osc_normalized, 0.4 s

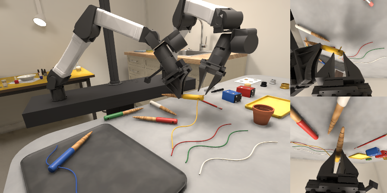R 388 147 81, 48 33 -81, -48 87 7, 15. L 456 206 108, -3 -52 -85, 79 52 -34, 26. Camera 899 -231 312, -86 38 -34, 43 90 -6

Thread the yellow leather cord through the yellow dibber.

[0.000, 0.000, 0.000, 0.000, 0.000, 0.000, 0.74, -0.009, 0.010, -0.108, 0.000, 0.000, 0.000, 0.30]
